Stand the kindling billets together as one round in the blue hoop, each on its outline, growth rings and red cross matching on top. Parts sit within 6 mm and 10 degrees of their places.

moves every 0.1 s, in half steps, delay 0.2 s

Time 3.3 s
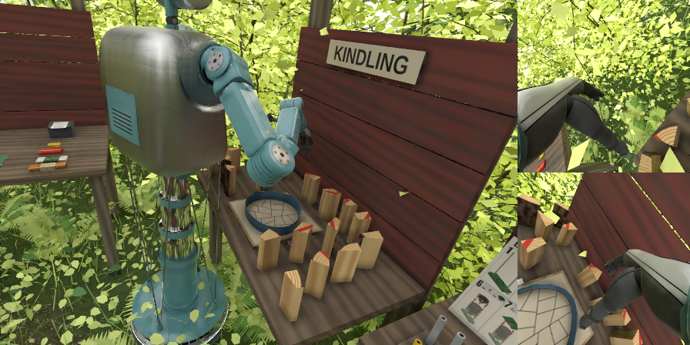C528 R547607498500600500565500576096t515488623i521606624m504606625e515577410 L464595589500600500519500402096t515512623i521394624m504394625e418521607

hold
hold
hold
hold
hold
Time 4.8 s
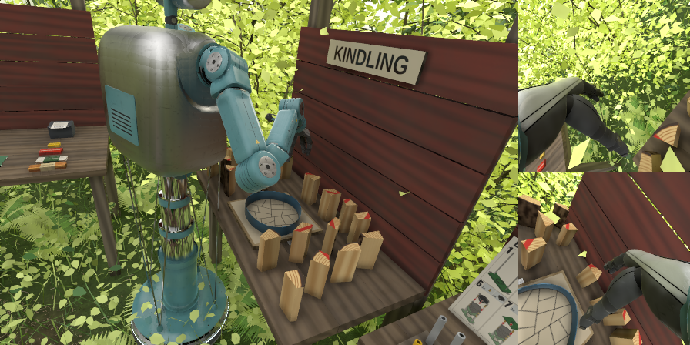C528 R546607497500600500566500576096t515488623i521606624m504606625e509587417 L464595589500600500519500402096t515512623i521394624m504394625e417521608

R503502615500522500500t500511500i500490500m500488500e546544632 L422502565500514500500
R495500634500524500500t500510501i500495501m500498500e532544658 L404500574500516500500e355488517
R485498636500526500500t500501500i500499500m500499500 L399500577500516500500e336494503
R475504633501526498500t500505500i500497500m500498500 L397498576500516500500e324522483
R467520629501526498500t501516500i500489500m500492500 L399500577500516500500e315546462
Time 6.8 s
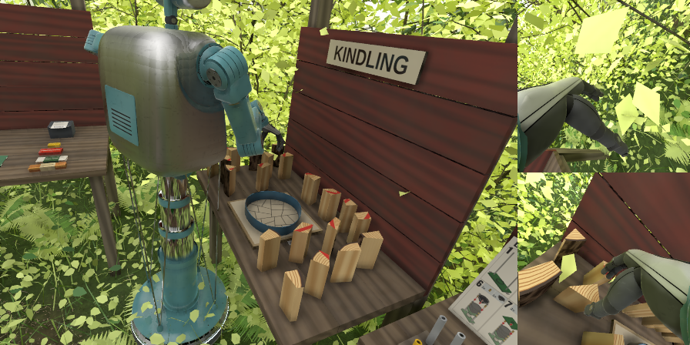C528 R526633571500600500595500532070t515504625i521589626m504589625e502596490 L394615642500600500479500402096t515512623i521394624m504394625e332534586

R499508502t500504500i500497500m500494500
R499518502503500500500t500509500i500491500m500489500
R499532502t500510500i500490500m500488500
R500540500t500510500i500490500m500488500
R500536500t500509500i500489500m500488500
R498526499t500509500i500487500m500488500
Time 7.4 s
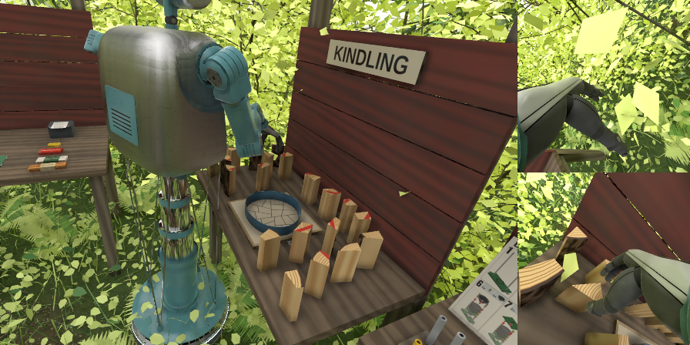C528 R526636571500600501595500532055t515511625i521582626m504580625e501597490 L394615642500600500479500402096t515512623i521394624m504394625e332534586

R498514499t500510500i500486500m500488500
Rt500511500i500493500m500500499
Rt500503499i500497499m500499499
Rt501510497i499493497m500497498
Rt501512496i499489496m500493498
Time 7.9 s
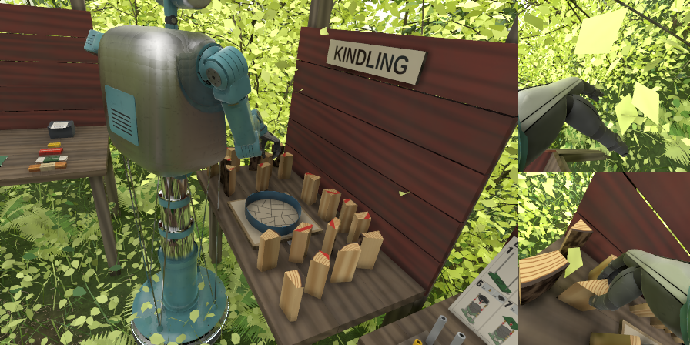C528 R526642571500600501595499532032t515521625i521567627m504567626e500597489 L394615642500600500479500402096t515512623i521394624m504394625e332534586

Ri499490497
Rt501514497m501494499
hold
R502496501
R502478501
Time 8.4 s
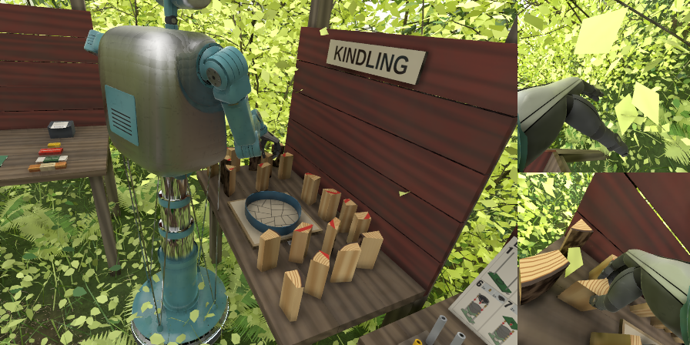C528 R526642571500600501595500532030t515521624i521567625m504566625e500597489 L394615642500600500479500402096t515512623i521394624m504394625e332534586

R500454500
R500418500
R500388497499498502500t501515497i500490498m500494498e521486518
R500374484499488502500t501517497i500489498e532486509
R501382464500474500500t501519496i499488497m500493497e540492489
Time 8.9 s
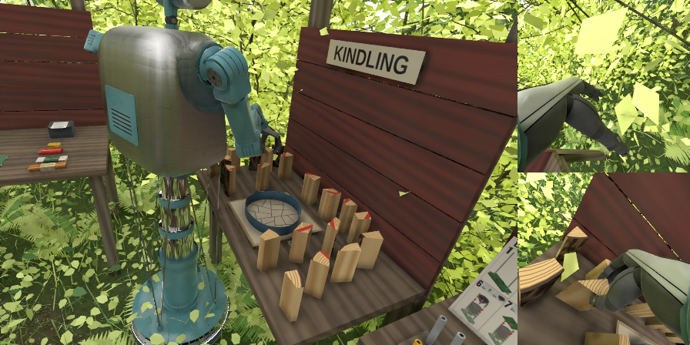C528 R526633571500600501595499532030t515521624i521567625m504566626e501597490 L394615642500600500479500402096t515512623i521394624m504394625e332534586

R502412439500452500500t501520495e554502448
R501446415497434500500i499488496e567504407
R500474401497426500500e567504379
R499492398499422502500
R499500398499420502500
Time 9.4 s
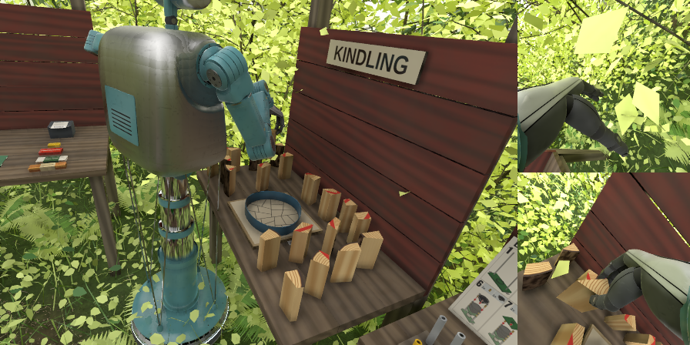C528 R526606556500600501576500565029t516522624i522566626m503566625e516596474 L394615642500600500479500402096t515512623i521394624m504394625e332534586

R499500398500420500500
R499500398500422500500
R499500398499422502500
R499500398499422502500
R499498398499422502500e525404386
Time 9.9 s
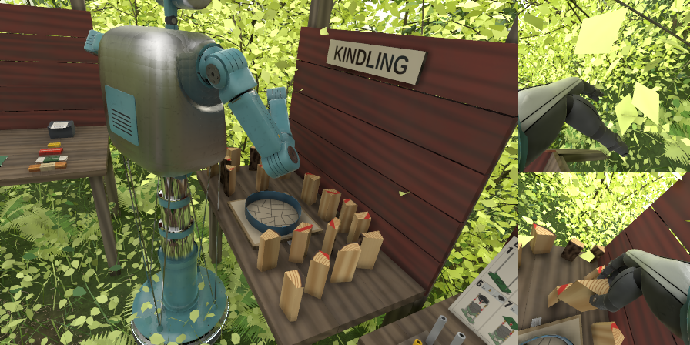C528 R526606529500600500514500599029t516522624i522566625m503566625e529585436 L394615642500600500479500402096t515512623i521394624m504394625e332535585

R501498396499422502500e516406403
R501500399500422503500e509414424
R501500399500422503500e501430443
R501504399499422502500e493450458
R501522399499422502500
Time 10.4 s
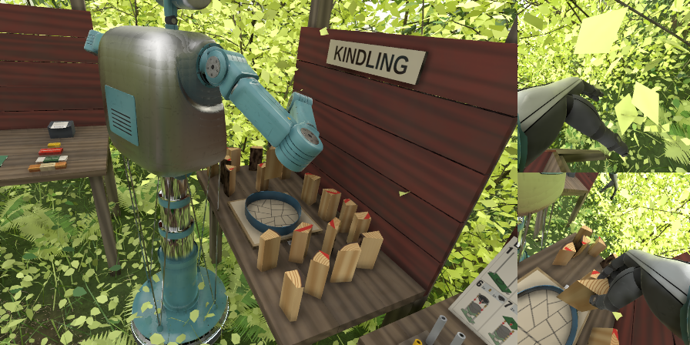C528 R526606505500600500452500588029t516522624i522566625m503566625e532566415 L394615642500600500479500402096t515512623i521394624m504394625e332535586

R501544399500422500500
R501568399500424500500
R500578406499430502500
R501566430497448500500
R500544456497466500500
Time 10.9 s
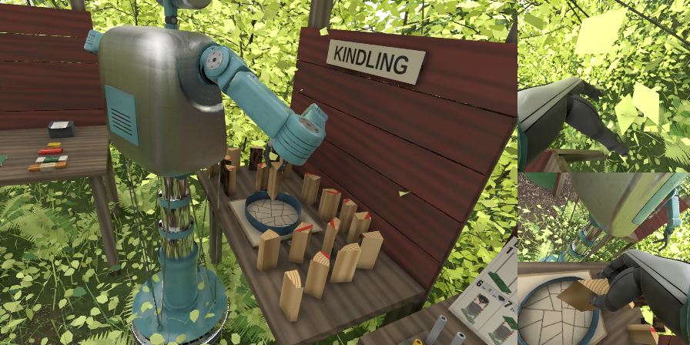C528 R526617476500600501404500530029t516522624i522566625m503566625e528559407 L394615642500600500479500402096t515512623i521394624m504394625e332534586

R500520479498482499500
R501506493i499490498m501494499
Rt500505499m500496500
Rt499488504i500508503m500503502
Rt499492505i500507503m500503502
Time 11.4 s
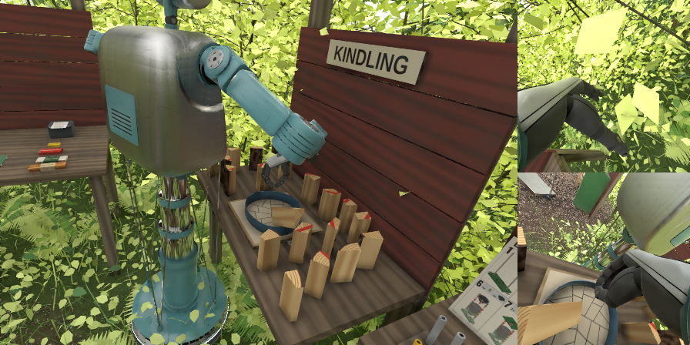C528 R526625468500600500400500507001t517540620i521553622m504559623e528558407 L394615642500600500479500402096t515512623i521394624m504394625e332534586

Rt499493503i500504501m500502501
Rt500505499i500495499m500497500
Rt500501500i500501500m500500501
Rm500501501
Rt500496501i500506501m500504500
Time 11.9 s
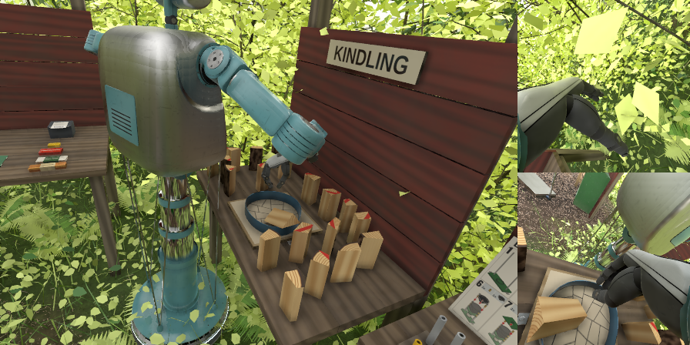C528 R526625468500600500400500508008t515535623i521557624m504559625e528558407 L394615642500600500479500402096t515512623i521394624m504394625e332534586

Rt500491501i500509501m500508500
Rt500487501i500513501m500513500
Rt500483500i500517500m500516500
Rt500482500i500518500m500518500
Rt500483500i500516500m500516500
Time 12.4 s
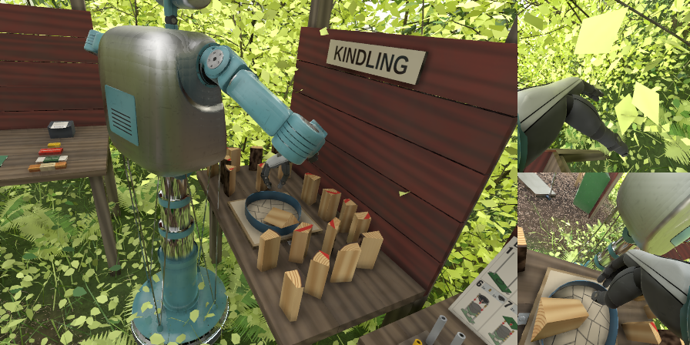C528 R526625468500600500400500508025t515527624i521567626m504567625e528558407 L394615642500600500479500402096t515512623i521394624m504394625e332534586

Rm500511500
hold
hold
hold
hold
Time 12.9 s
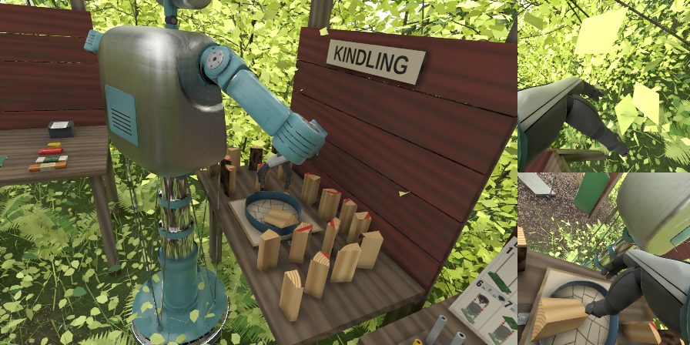C528 R526625468500600500400500508067t515506625i521588626m504588625e528558407 L394615642500600500479500402096t515512623i521394624m504394625e332534586

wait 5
R500476500
R503452500
R521448497
R542456496
R552460497
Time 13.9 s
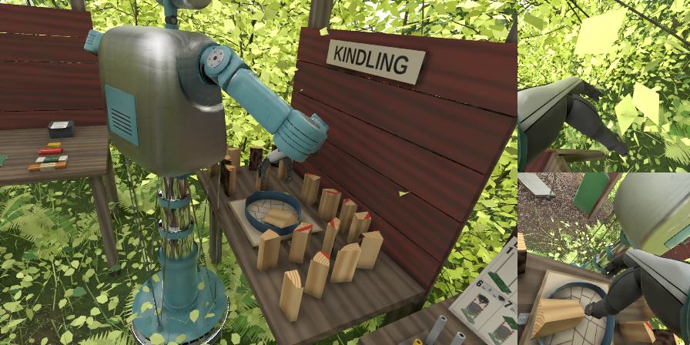C528 R527617468500600500400500508068t515505625i521588626m504588625e529555406 L394615642500600500479500402096t515512623i521394624m504394625e332534586

R549462497
R531476497
hold
hold
hold
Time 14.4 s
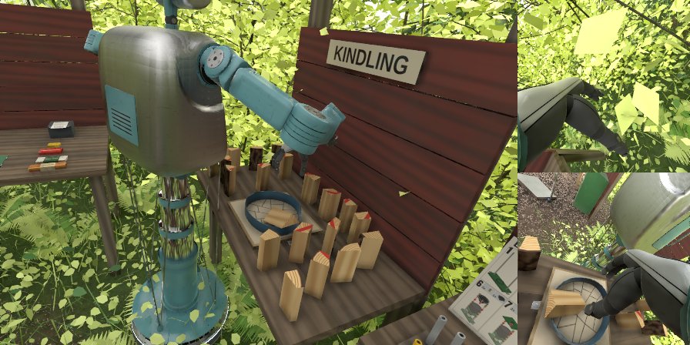C528 R537610467500600500400500508068t515505625i521588626m504588625e532552407 L394615642500600500479500402096t515512623i521394624m504394625e332534586

hold
R500504500500510500500t500494500i500507500m500506500
R499510502500526500500t500488500i500512500m500512500
R497522500501546498500t500488500i500512500m500512500
R497530500503564500500
R497534500503576500500
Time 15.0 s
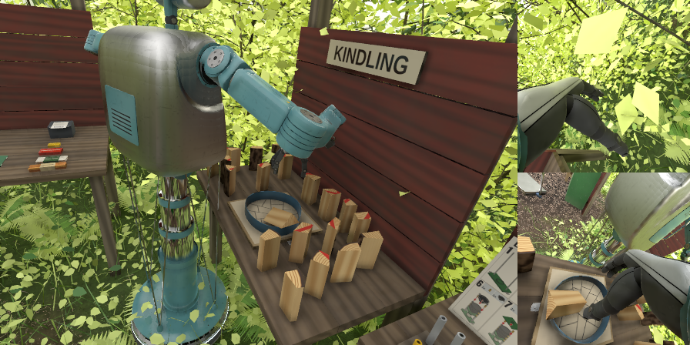C528 R537612468500600500403500526089t515495625i521599626m504598626e527556405 L394615642500600500479500402096t515512623i521394624m504394625e332534586

R499536502501580498500
R499536502501580498500
R496536502501580498500
R496536502501580498500
R496536502503580497500
